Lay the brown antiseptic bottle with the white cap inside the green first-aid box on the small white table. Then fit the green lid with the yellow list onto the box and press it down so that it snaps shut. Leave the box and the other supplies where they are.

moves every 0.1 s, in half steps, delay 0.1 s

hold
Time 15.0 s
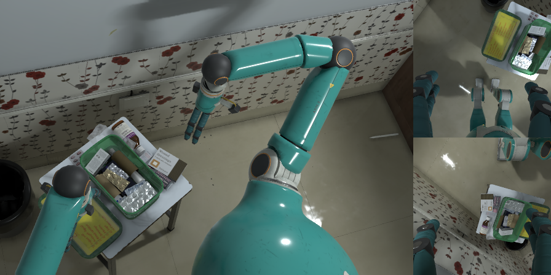C563 R544839431500600501453501412126t500425646i512574647m488574647e617781447 L470836356500600501547500588126t500575645i512426647m488426647e455790283

Rt500498499i500503499m500503499
Rt500490494i500510495m500510495
Rt500481487i500520488m500520488
Rt500477483i500524484m500524484
Rt500481485i500520486m500520486
hold
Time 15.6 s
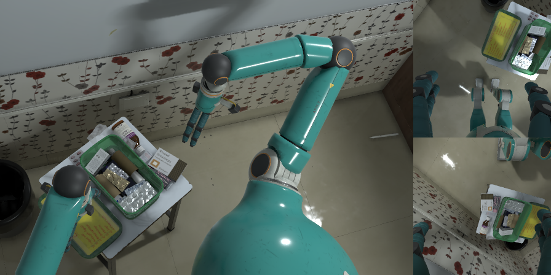C563 R544839431500600501453501412126t500405632i512594635m488594635e617781447 L470836356500600501547500588126t500575645i512426647m488426647e455790283

hold
hold
hold
R498500501
R492504506498496501500
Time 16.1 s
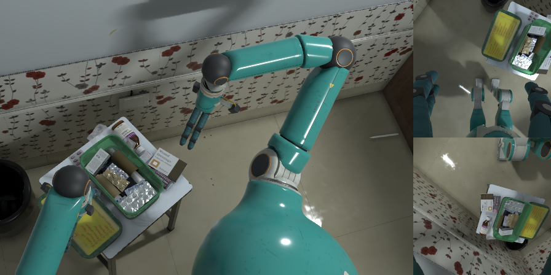C563 R544839431500600501453501412126t500398626i512602629m488602629e617781447 L470835356500600501547500588126t500575645i512426647m488426647e455790283

R482508516496490505500
R471516528493486508500e489530526
R461524538493480510500e482544536
R450534546494474512500e474552542
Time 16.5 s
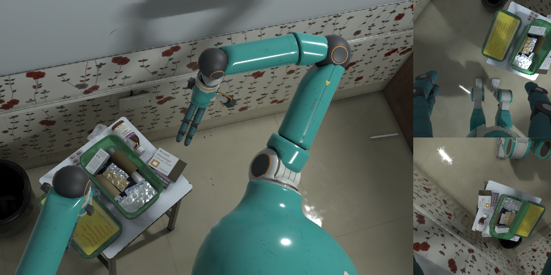C563 R538843437495600496463494407126t500398626i512602629m488602629e614788452 L470835356500600501547500588126t500575645i512426647m488426647e455790283

R442546552494470512500e466560544
R435562553496466511500e456568544
R429576552497462510500e446576541
R428590548499458508500e438574537
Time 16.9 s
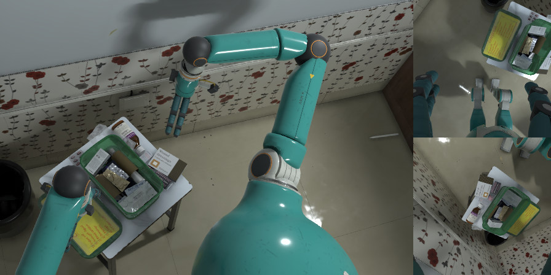C563 R524856448490599489488488401126t500398626i512602629m488602629e604803462 L470836356499600501547500588126t500575645i512426647m488426647e455790283

R428600540503454508500e430576531
R428608530508452504500e426574522
R432614520510450500500e421570515
R436610509512450499500e422562507
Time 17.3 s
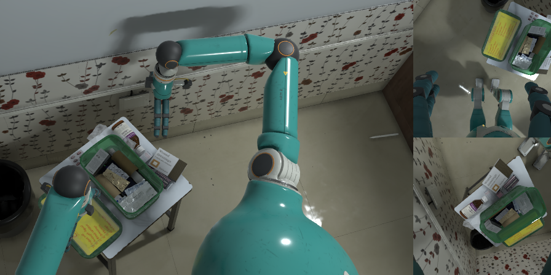C563 R509879456492599489524491403126t500398626i512602629m488602629e588819468 L470835356499600501547500588126t500575645i512426647m488426647e455790283

R446604501513452497500e427556500
R452594497513454497500e434546496
R460578493513458497500e441536492
R468562494512464496500e451532489
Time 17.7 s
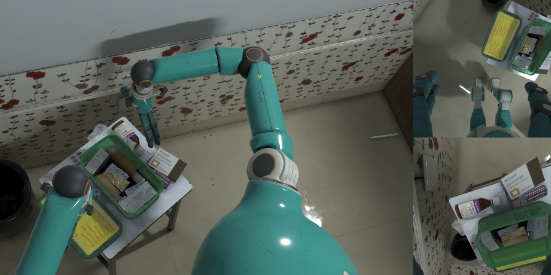C563 R499899456498600495556497417126t500398626i512602629m488602629e573829467 L470836356499600501547500588126t500575645i512426647m488426647e455790283

R478546494509472498500e463522491
R486530495506482498500
R493514498
hold
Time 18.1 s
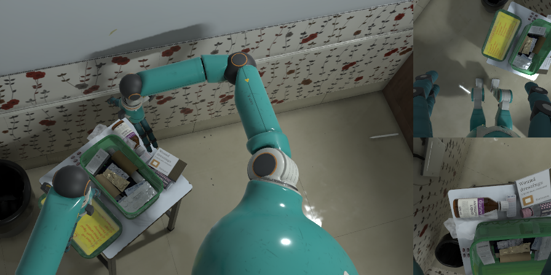C563 R495907455500600500567500426126t500398626i512602629m488602629e567833466 L470836356500600501547500588126t500575645i512426647m488426647e455790283

hold
hold
R500522500t500505504i500495503m500495503
R500546500t500512510i500487508m500487508
R500556500500502500500t500512510i500487508m500487508
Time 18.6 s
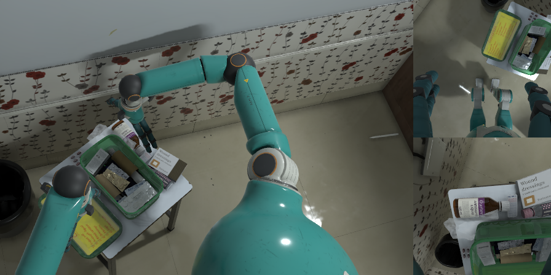C563 R495910455501600500567499426126t500400627i512599631m488599631e566835465 L470835356499600501547500588126t500575645i512426647m488426647e455790283

R500554503t500512510i500488508m500488508
R500546500t500505503i500497502m500497502
R500540500t500503502i500497502m500497502
R499534498t500507503i500496502m500496502
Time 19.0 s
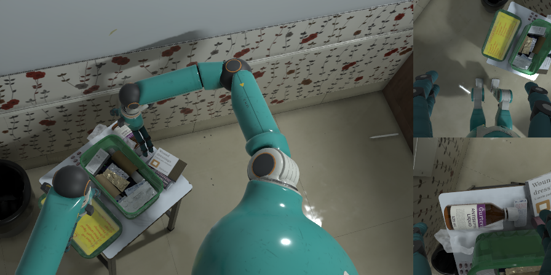C563 R495921455501600500567499425126t500412637i512588638m488588638e565841464 L470836356500600501547500588126t500575645i512426647m488426647e455790283

R500530500t500513507i500490505m500490505
R500518500t500500501i500499501m500499501
R500506500t500503502i500496502m500496502
Rt500494497i500503499m500503499
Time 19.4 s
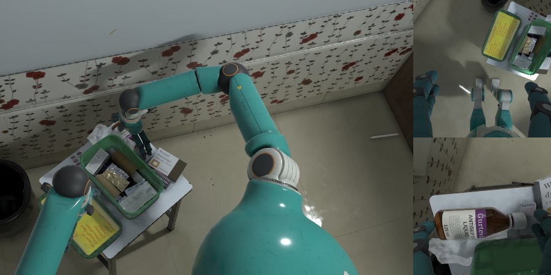C563 R495926455500600500567500426126t500418641i512582641m488582641e564843464 L470836356500600501547500588126t500575645i512426647m488426647e455790283

hold
Rt500502501i500499501m500499501
R500502500t500512506i500489506m500489506
R500504500
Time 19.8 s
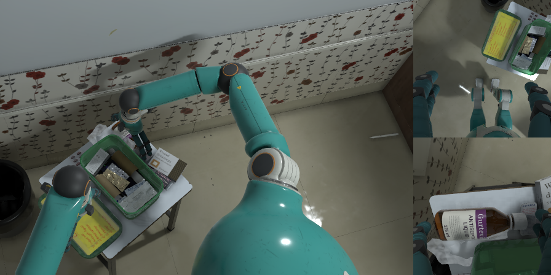C563 R495926455500600500567500426126t500417641i512583641m488583641e565843464 L470836356500600501547500588126t500575645i512426647m488426647e455790283

Rt500509503i500489504m500489504
Rt500506501i500491502m500491502
Rt500492497i500487501m500487501
Rt500494498i500498501m500498501
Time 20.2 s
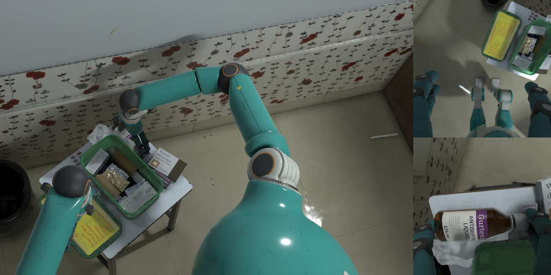C563 R495927455500600500567500426126t500427645i512571646m488571646e564843463 L470836356500600501547500588126t500575645i512426647m488426647e455790283

Rt500505502i500496502m500497502
Rt500520507i500494503m500494503
Rt500522507i500483504m500482504
Rt500518505i500481504m500480504
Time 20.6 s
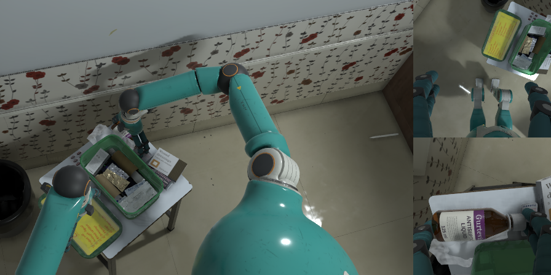C563 R495926455500600500567500426126t500426645i512568647m488569647e564843463 L470835356500600501547500588126t500575645i512426647m488426647e455790283

Rt500522506i500475502m500474502
Ri500476502m500475502
Rt500523507i500478502m500477502
R500496500m500479503
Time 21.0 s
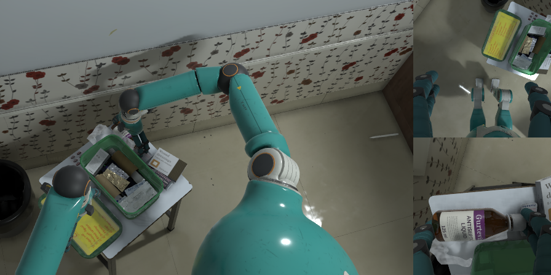C563 R495926455500600500567500426125t500424644i512566647m488566647e565843463 L470836356500600501547500588126t500575645i512426647m488426647e455790283

R502480503
R504458505t500525507i500480503
R504436505e513462510
R502422503e513454510
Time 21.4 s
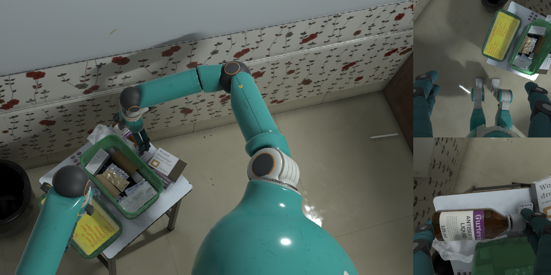C563 R496920456500600500567500425125t500423644i512566647m488566647e566838465 L470836356500600501547500588126t500575645i512426647m488426647e455790283

R501408494
R499404483
R495428448500498500500
R491460409m500479503
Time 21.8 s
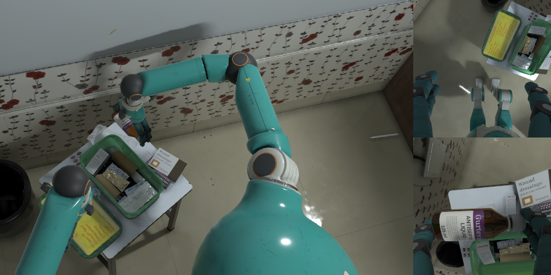C563 R496900451500600500567500426125t500423644i512566647m488566647e568830466 L470835356500600501547500588126t500575645i512426647m488426647e455790283

R490484389500498500500
R491496383500498500500t500524507i500479503e449514483
R491500386499496498500e444516480
R492504395e441520475
